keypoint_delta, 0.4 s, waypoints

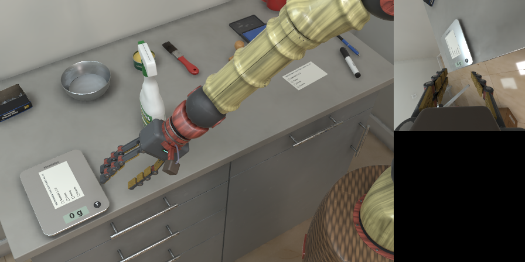R -169 872 628, -68 73 -8, 72 68 10, 64. Camera 1019, 0 75 66, 100 0 0

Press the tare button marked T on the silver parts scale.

R506495499463466495542537505
